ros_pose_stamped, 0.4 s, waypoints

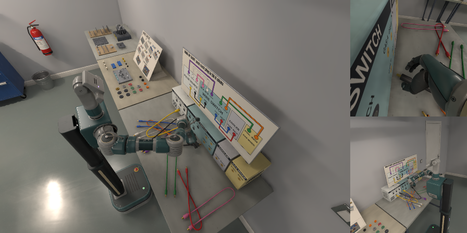R 618 -217 898, 44 -8 -90, -35 -93 -9, 39, tips 15 20 124, 24 74 125, 7 74 125, -10 40 66, -21 40 59. Base. Camera 150 -724 1979, 31 57 -76, 88 -48 1
pose: {position: {x: 0.6184, y: -0.2172, z: 0.8980}, orientation: {x: -0.957, y: 0.182, z: -0.228, w: 0.003}}
gripper: {position: 0.0392}
thumb: {thumb_x: 0.0148, thumb_y: 0.0196, thumb_z: 0.1243}
index: {index_x: 0.0240, index_y: 0.0735, index_z: 0.1253}
middle: {middle_x: 0.0066, middle_y: 0.0740, middle_z: 0.1252}
ring: {ring_x: -0.0098, ring_y: 0.0402, ring_z: 0.0657}
little: {little_x: -0.0212, little_y: 0.0395, little_z: 0.0591}
base: {forward: 0.0000, left: 0.0000, turn_left: 0.000}

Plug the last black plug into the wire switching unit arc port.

pose: {position: {x: 0.6187, y: -0.2166, z: 0.8882}, orientation: {x: -0.958, y: 0.173, z: -0.228, w: 0.005}}
gripper: {position: 0.0337}
thumb: {thumb_x: 0.0148, thumb_y: 0.0231, thumb_z: 0.1243}
index: {index_x: 0.0235, index_y: 0.0710, index_z: 0.1253}
middle: {middle_x: 0.0066, middle_y: 0.0715, middle_z: 0.1252}
little: {little_x: -0.0216, little_y: 0.0397, little_z: 0.0590}
